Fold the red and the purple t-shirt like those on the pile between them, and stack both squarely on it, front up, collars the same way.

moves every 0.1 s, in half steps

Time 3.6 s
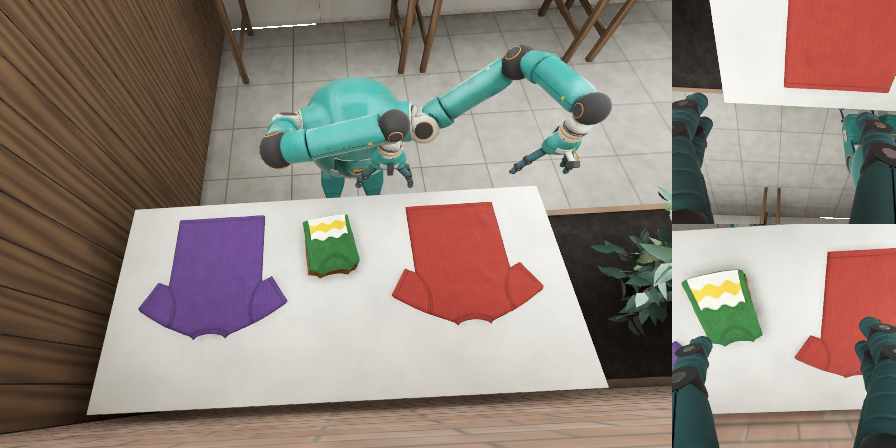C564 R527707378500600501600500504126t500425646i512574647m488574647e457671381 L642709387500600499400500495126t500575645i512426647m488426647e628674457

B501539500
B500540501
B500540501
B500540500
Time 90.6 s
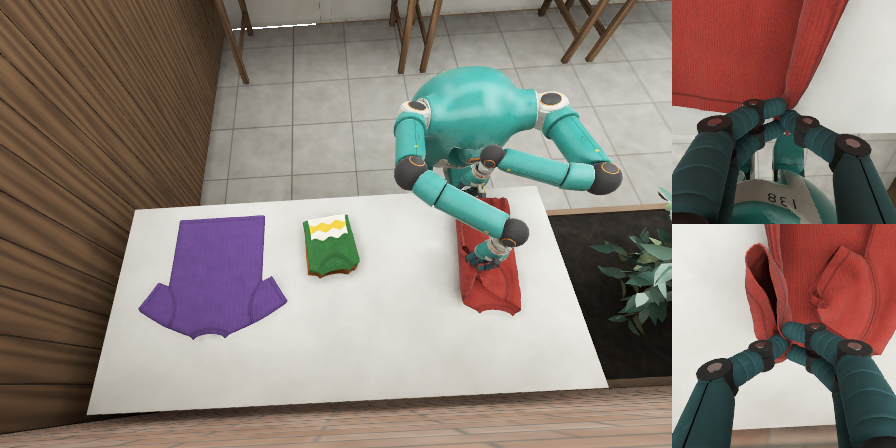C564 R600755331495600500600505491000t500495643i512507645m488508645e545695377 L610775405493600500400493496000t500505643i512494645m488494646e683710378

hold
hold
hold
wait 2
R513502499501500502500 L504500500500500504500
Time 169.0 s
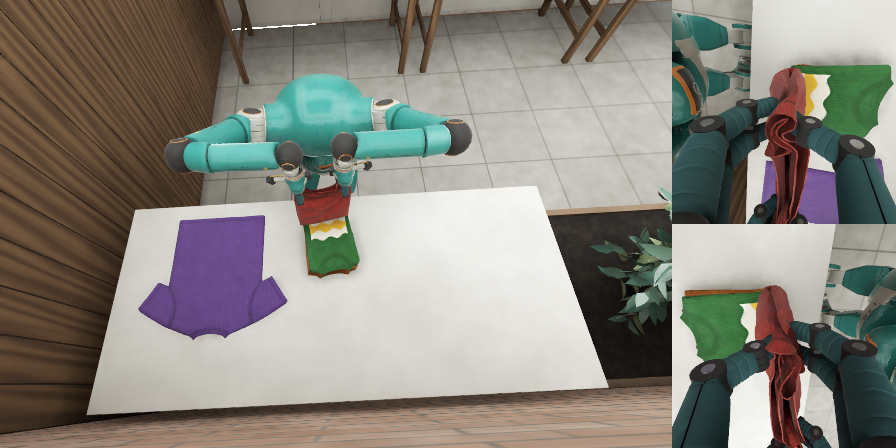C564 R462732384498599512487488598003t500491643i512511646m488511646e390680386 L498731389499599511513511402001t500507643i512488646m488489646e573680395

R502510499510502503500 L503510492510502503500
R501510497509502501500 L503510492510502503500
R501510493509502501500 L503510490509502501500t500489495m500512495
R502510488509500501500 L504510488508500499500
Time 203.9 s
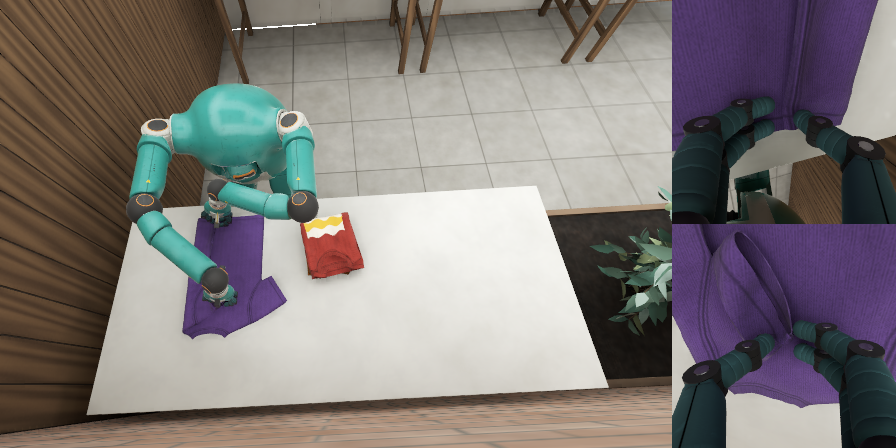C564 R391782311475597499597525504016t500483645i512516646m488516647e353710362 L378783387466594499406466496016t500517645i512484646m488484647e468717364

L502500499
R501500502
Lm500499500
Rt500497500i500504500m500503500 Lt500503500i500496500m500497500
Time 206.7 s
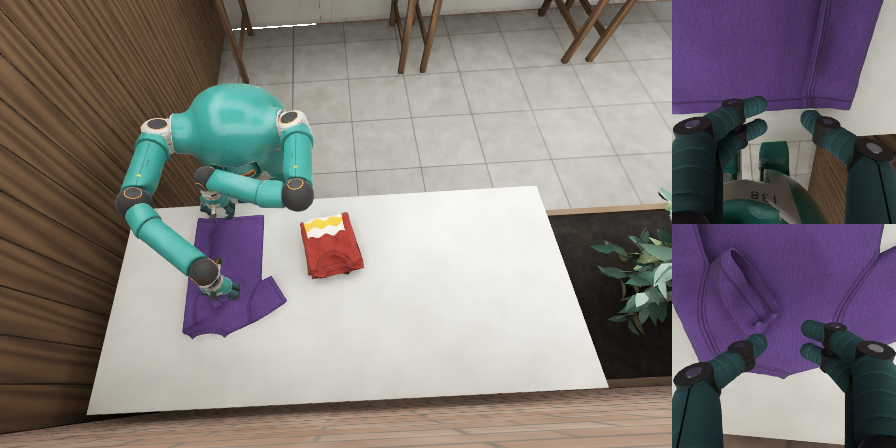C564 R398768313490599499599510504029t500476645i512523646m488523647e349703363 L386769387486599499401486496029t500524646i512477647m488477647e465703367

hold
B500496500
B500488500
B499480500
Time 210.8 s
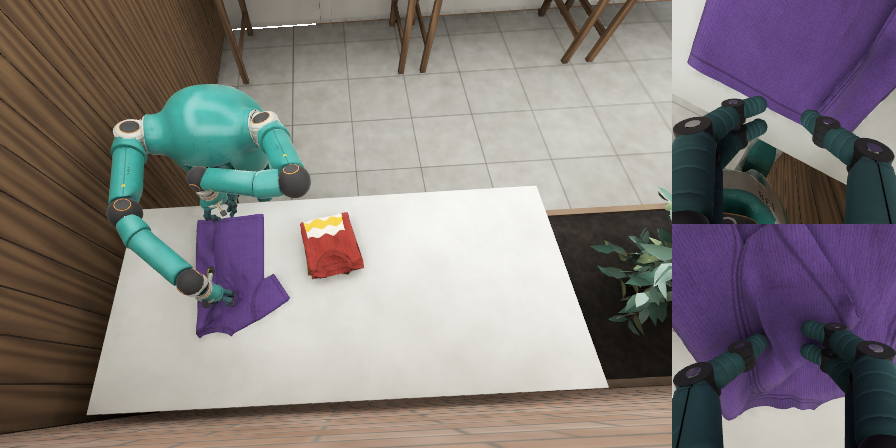C564 R391784311503600500600497504030t500476645i512523646m488523647e336716362 L391766385500600500419500441029t500524646i512477647m488477647e464697375

R539502506 L532498494502484499500
R537500507 L532500494500484500500
R530500505 L532500494500484500500e532492521
R524498505 L530498494500484500500e531490522
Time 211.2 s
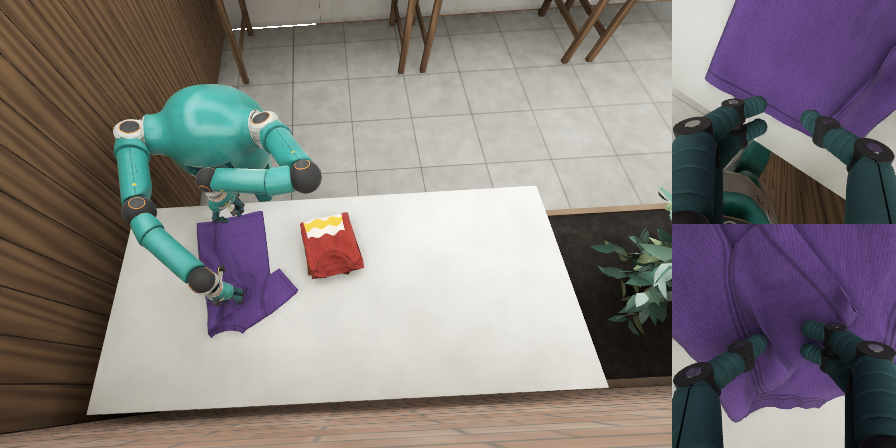C564 R399784312503600500600497504030t500476645i512523646m488522647e345718365 L398766384500600500427500432029t500524646i512477647m488477647e472697379

R516490507501494502500 L529498492500484500500e530498520
R512478508501488502500 L529500492500484500500
R511466511501486502500 L529500492500484500500
R507458512499484503500 L527498491500484500500
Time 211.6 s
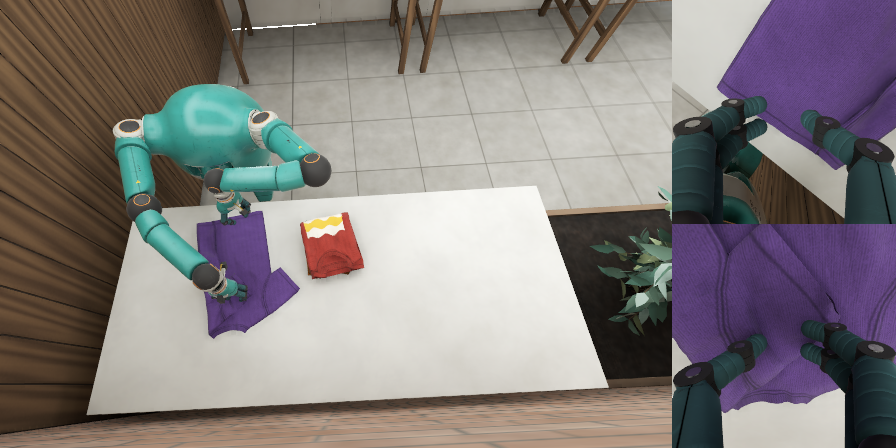C564 R402780314502600500599498511030t500476645i512523646m488522647e348717366 L404766382500600500436500423029t500524646i512477647m488477647e479697384

R505458513500484504500 L526498489500482500500
R502464514500484504500 L527498487499478498500
R499474518501478502500e485468500 L528500484499478498500
R492482516500470500500e472470494 L527498482500478500500
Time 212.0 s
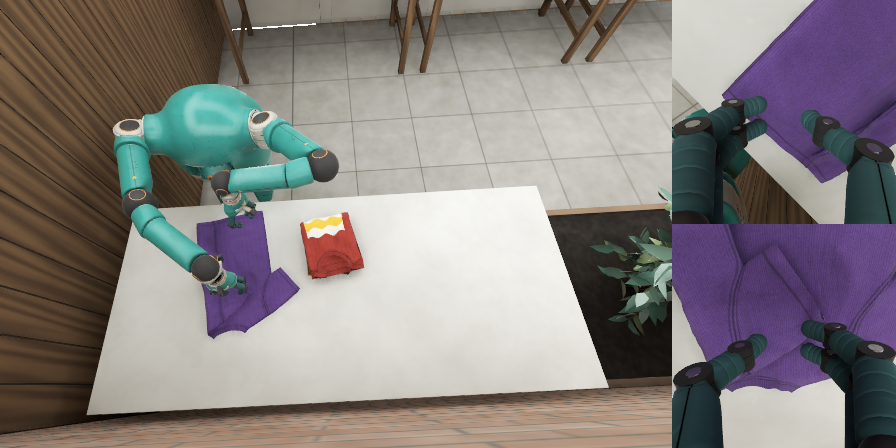C564 R402772317500600500597500525030t500476645i512523646m488522647e347710367 L410765380500600500448500414029t500524646i512477647m488477647e484698388

R483486518500468500500 L527498481500478500500
R480488519500470500500 L524498479500478500500
R486492512500482500500 L514500486500486500500
hold
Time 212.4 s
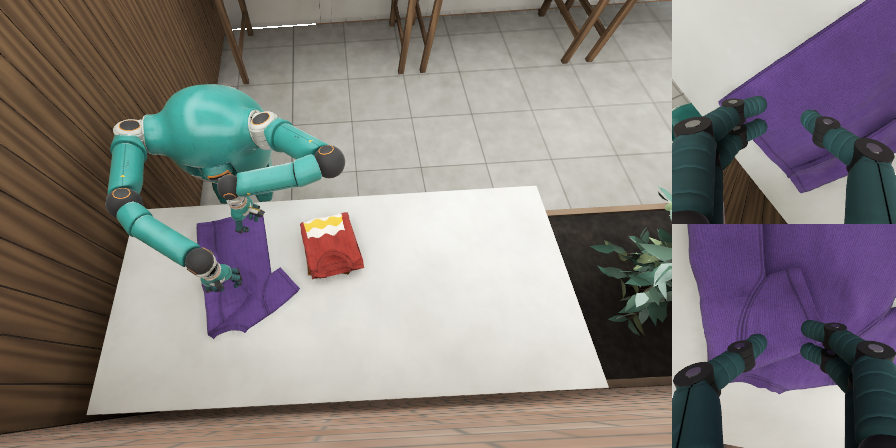C564 R399769321500600500590500544030t500476645i512523646m488522647e339706365 L415765376500600500461500408029t500524646i512477647m488477647e488699391

hold
L500500500
L501500497500498500500
R498502496 L512498487500488500500
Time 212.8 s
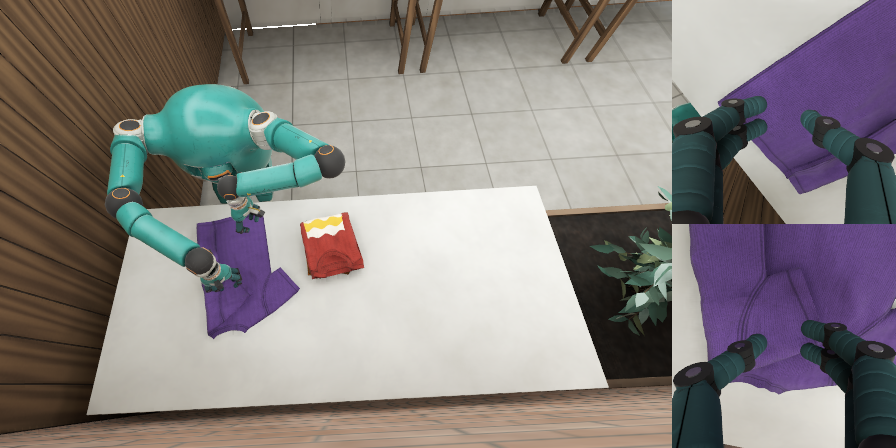C564 R399769321500600500590500544030t500476645i512523646m488522647e339706365 L415765376500600500462500408029t500524646i512477647m488477647e488699391

R498502494500502500500 L522498474500476500500
R497502493500504500500 L528498467500470500500e512498514
R497502493500504500500 L528498467500470500500e512496514
R497502493500504500500 L525498466500468500500
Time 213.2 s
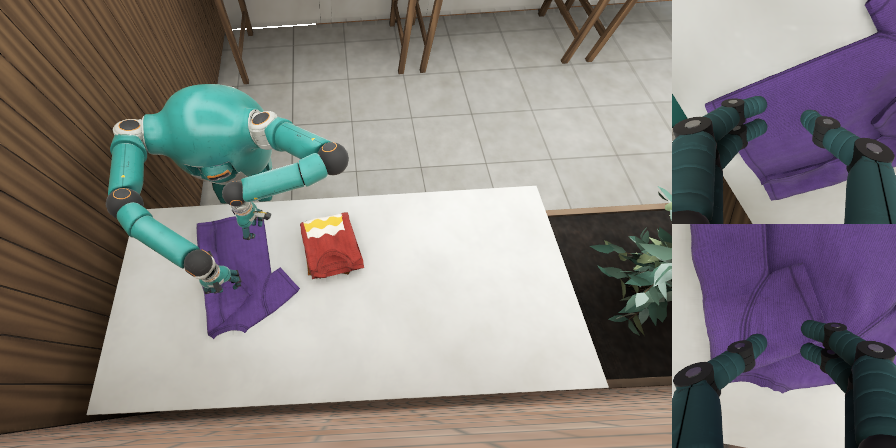C564 R398770320500600500591500542030t500476645i512523646m488522647e340707365 L421765369500600500481500402029t500524646i512477647m488477647e491699394

R498502494500504500500 L524500469500468500500
R496502495500504500500 L524498469500470500500
R496502495500504500500 L524498469500470500500
R497502493500506500500 L524498469500470500500
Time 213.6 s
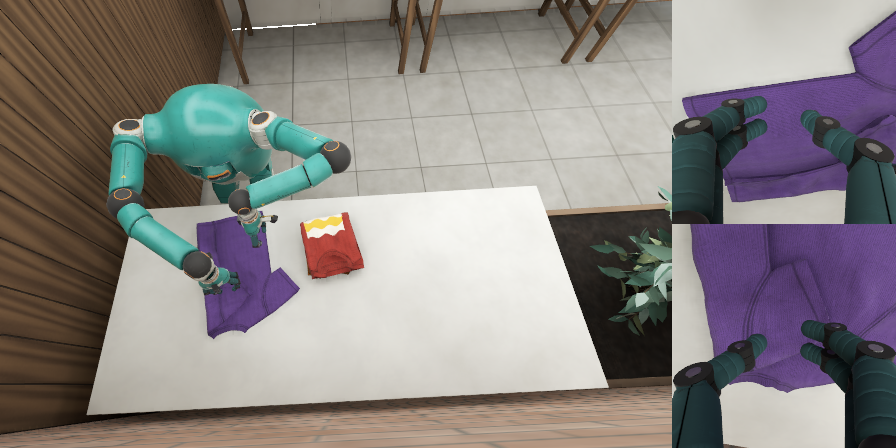C564 R398770318500600500592500539030t500476645i512523646m488522647e340707365 L426765363500600500505500400029t500524646i512477647m488477647e493699396

R497502493 L522498469500470500500
R497502493500504500500 L522500469500470500500
R498502494500504500500 L521500468500470500500
R498502494500504500500 L521500468500468500500
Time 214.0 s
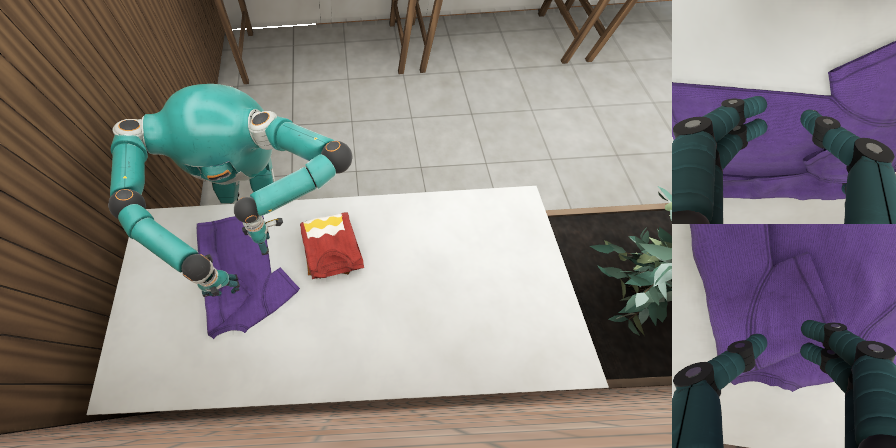C564 R397771317500600500593500537030t500476645i512523646m488522647e341708365 L430764357500600500525500403029t500524646i512477647m488477647e493700396

R496502495500504500500 L521500468500466500500e498494501
R496502495500504500500 L521500468500466500500
R498502494500504500500 L520500468498466501500
R498502494500504500500 L520502468498466501500
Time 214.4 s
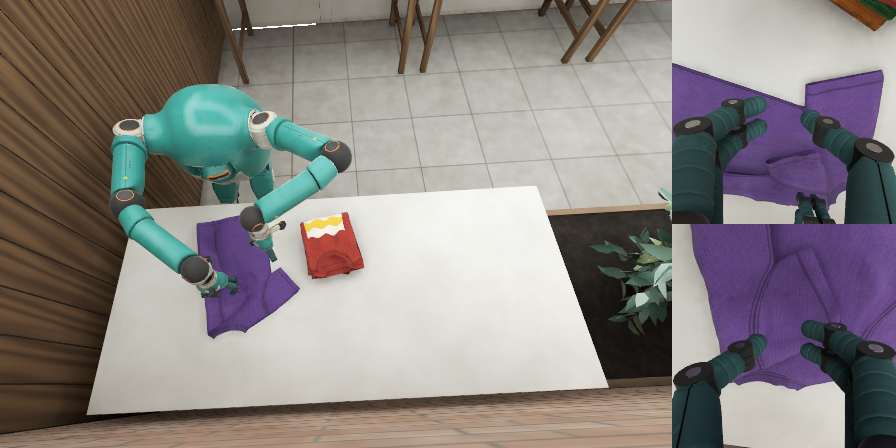C564 R396771316500600500594500533030t500476645i512523646m488522647e341709365 L435764349500600500552500414029t500524646i512477647m488477647e493700396

R498504496500504500500 L519502466500466500500
R498504494500504500500 L519502466500466500500
R498504494500504500500 L518502469500466500500
R497502497 L518502471500466500500
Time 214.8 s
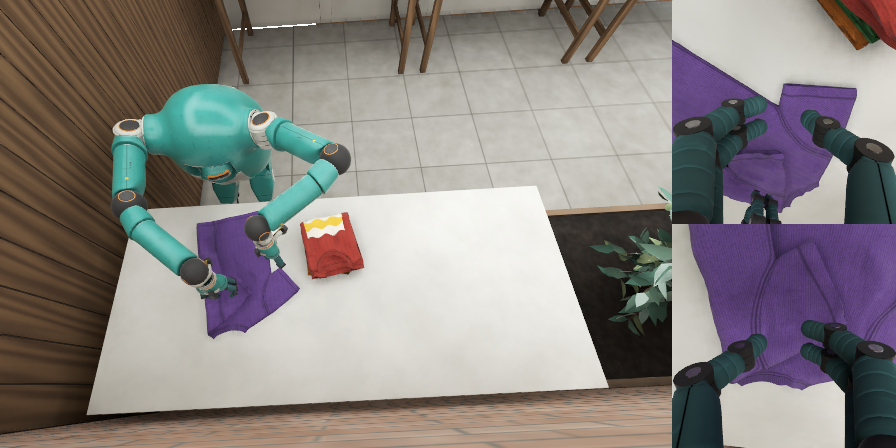C564 R396772314500600500595500531030t500476645i512523646m488522647e341710365 L439765342500600500572500430029t500524646i512477647m488477647e492701395

R497502497501502497500 L517502472500466500500
R498504494501504497500 L515502474500466500500
R498506494 L514502477501466502500e493496494
R498504494500502500500 L513502480501470502500
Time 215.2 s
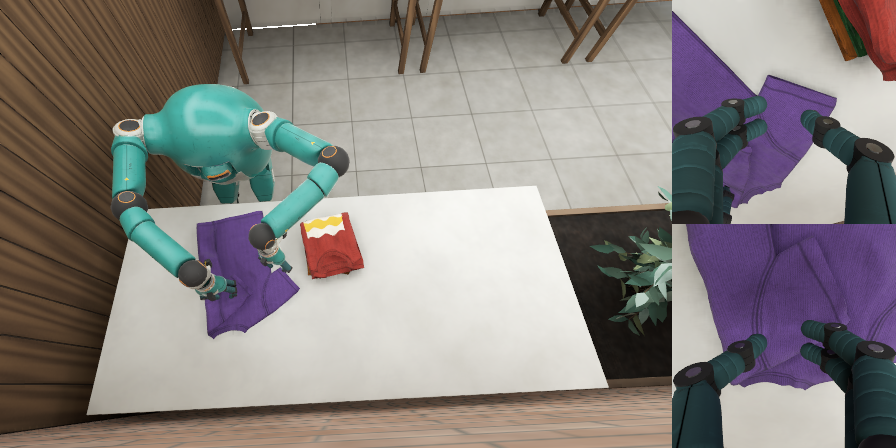C564 R395773314501600500596499529030t500476645i512523646m488522647e341711364 L443766336500600501587500452029t500524646i512477647m488477647e491701393

R496504495500502500500 L511502480499472503500
R497504497500502500500 L511508480499474503500
R498504496500504500500 L511508480501474502500
R498504494 L512510482501474502500
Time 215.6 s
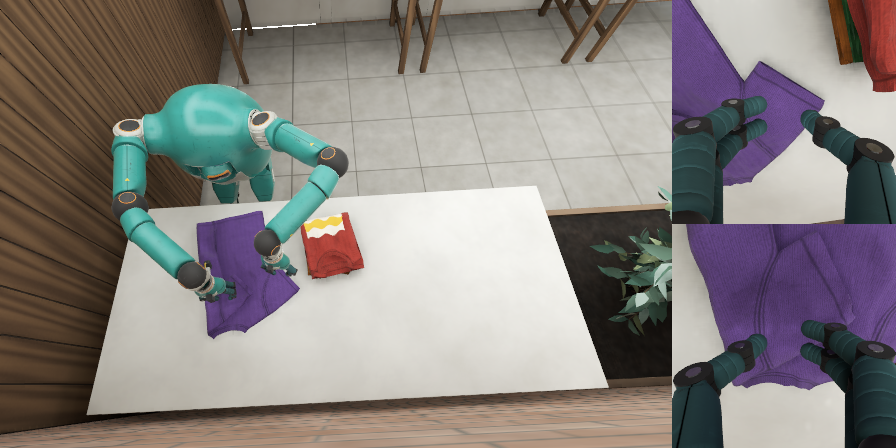C564 R395773313501600500596499526030t500476645i512523646m488522647e341711364 L446767332499600500596502471029t500524646i512477647m488477647e490702392

R496506495499502498500 L512512482499474503500
R496504495499502498500 L510514483499474503500
R498504496501504497500 L509514485501474502500
R498506496 L509516485501474502500
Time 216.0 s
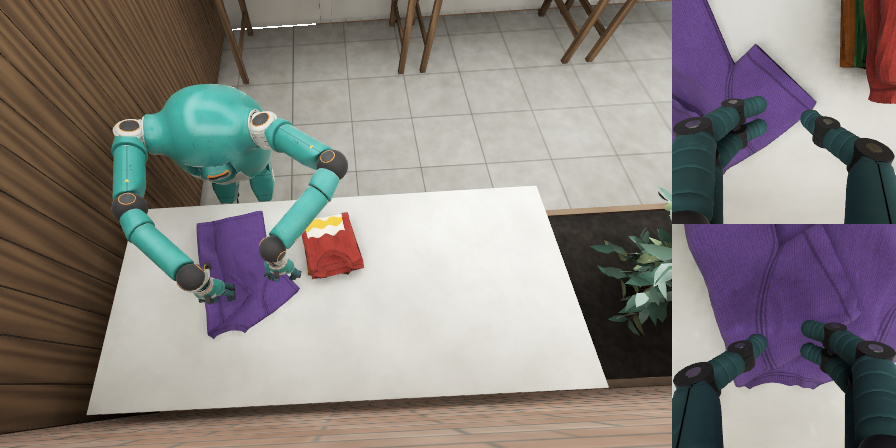C564 R394774312503600500597497524030t500476645i512523646m488522647e340712364 L448770328497600500599503490029t500524646i512477647m488477647e490704391

R498506496500502500500 L509518485501474502500
R498506496500502500500 L508518488501474502500
R497506497500504500500 L509518490499474503500e499502498
R497506497 L507518491499474503500e499502498
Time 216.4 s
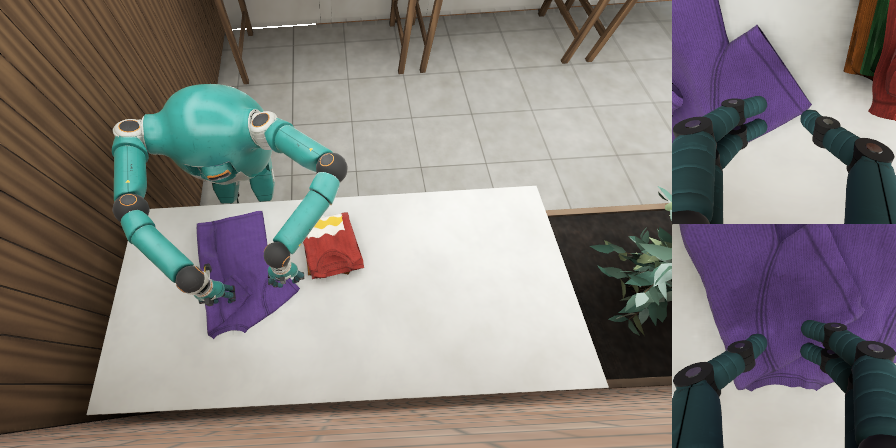C564 R394776311503600501597497522030t500476645i512523646m488522647e340713364 L450774326496600499599504510029t500524646i512477647m488477647e490705390

R497506497500502500500 L505518491501476502500e500504500
L502512495501486502500e499504498
hold
hold
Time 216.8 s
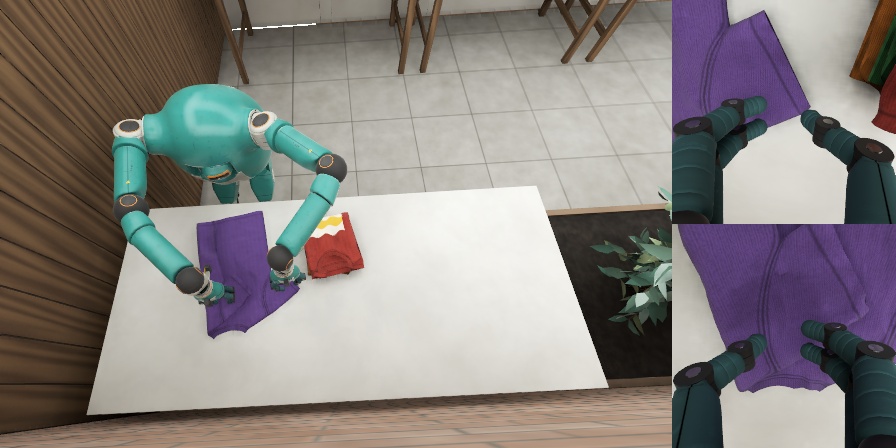C564 R393776310503600500598497522030t500476645i512523646m488522647e340714364 L450776324495600499598505522029t500524646i512477647m488477647e489706390

R500500500
L501502502
R502508499 L504510505
R503514501 L507518508
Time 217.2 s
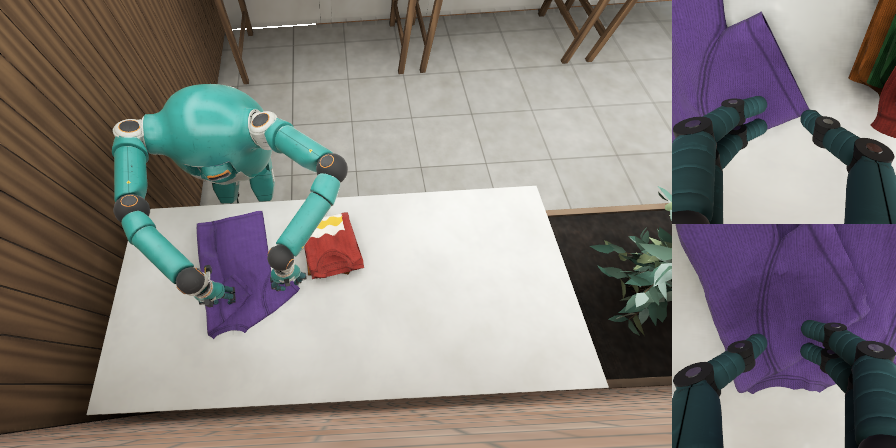C564 R393778310503600501598497522030t500476645i512523646m488522647e341714364 L451777325495600499598505521029t500524646i512477647m488477647e490706390

R503516501 L509520507
R502516499 L509518505
R500516500 L506516504
R500514500 L503516503
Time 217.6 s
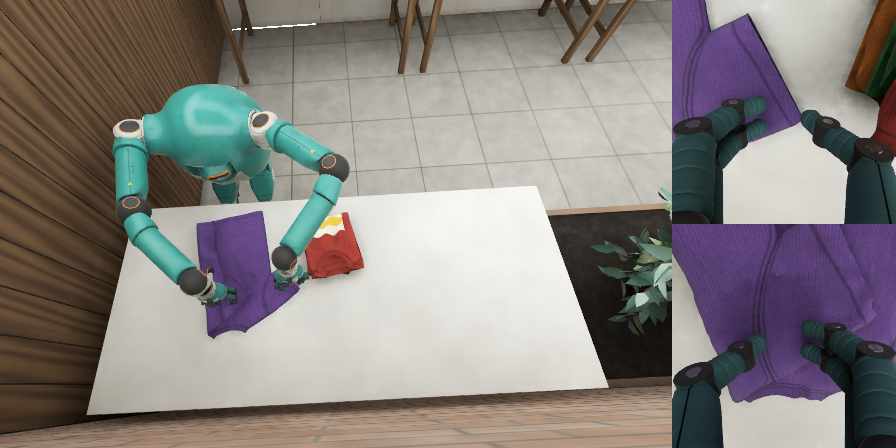C564 R394781311503600501598497522030t500476645i512523646m488522647e341716364 L453781326495600499598505521029t500524646i512477647m488477647e491707391

R499510498 L501516502
R500510500 L500514500
R500510500 L500512500
R500508500 L500510500
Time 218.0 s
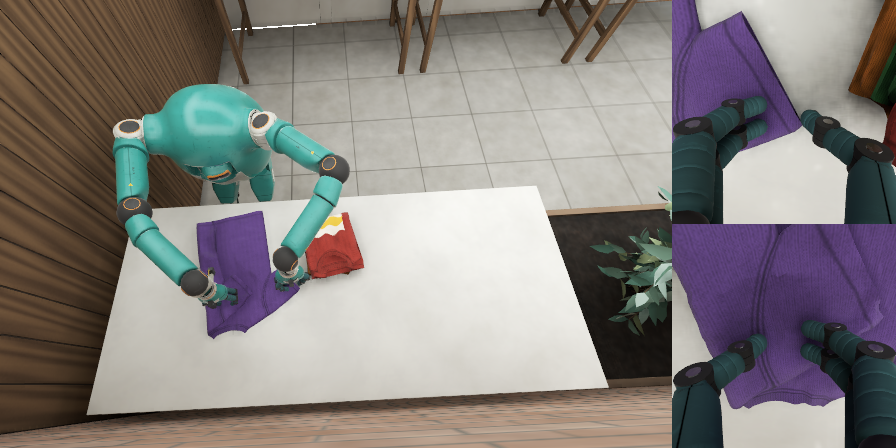C564 R394783310503600501598497522030t500476645i512523646m488522647e341717363 L453784326495600499598505521029t500524646i512477647m488477647e491709391

R500506500 L500510500
R500506500 L500510500
hold
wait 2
L497504499t500498500i500501500m500502500
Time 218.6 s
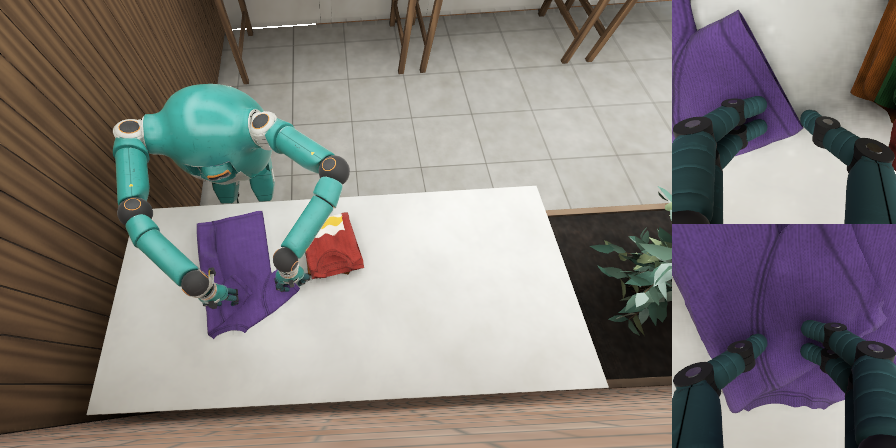C564 R394784310503600500598497522030t500476645i512523646m488522647e341718363 L453785326495600499598505521029t500524645i512477647m488477647e491709390

L496504500t500495499i500504499m500505499
L493504499t500490497i500507498m500508498
L493502499t500491497i500507498m500507498
L495500498t500490497i500509498m500508498
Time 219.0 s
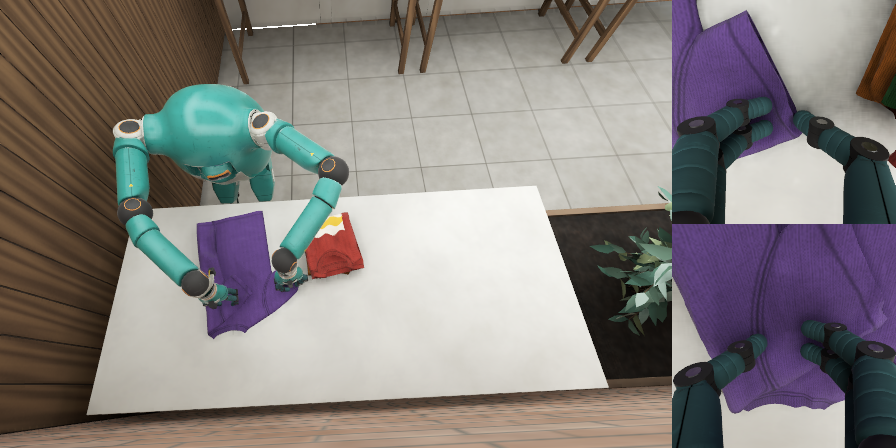C564 R394784310503600501598497522030t500476645i512523646m488522647e341718363 L452786326495600499598505521015t500516643i512483645m488484645e491710390

L496500500t500492498m500507498
L496500500i500506499m500506499
L495500498t500495499i500505499m500505499
L493500499t500496499i500505499m500505499
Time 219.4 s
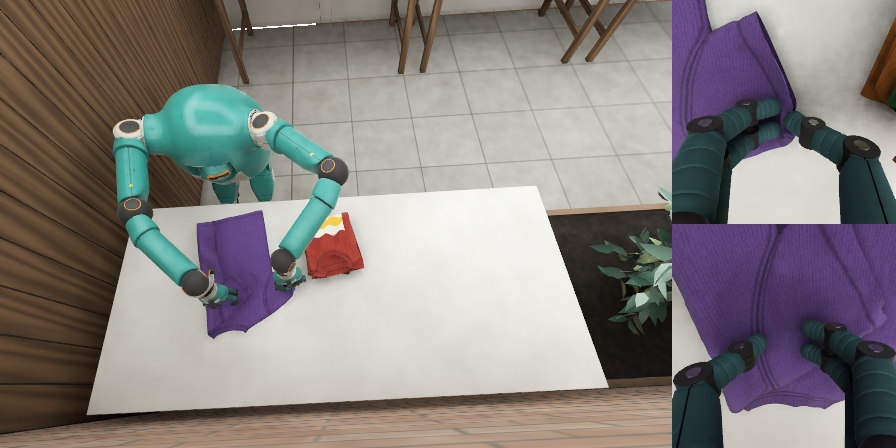C564 R394784310503600500598497522030t500476645i512523646m488522647e341718363 L451786326495600499598505521002t500508641i512489644m488490644e490710389

L493500499t500496499
Li500504500m500504500
L497500499t500496500
L496500500t500496499m500504499
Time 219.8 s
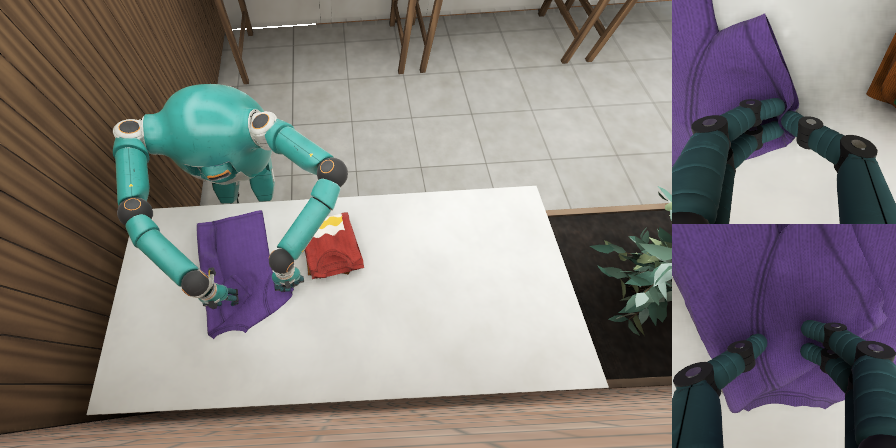C564 R394784310503600500598497522030t500476645i512523646m488522647e341718363 L449786326495600499598505521000t500507642i512492644m488493644e490710389

L495500498t500495499i500504499m500504499
Lt500494498i500505498m500505498
hold
Li500506498m500506498
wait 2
R497502499 Lt500494497
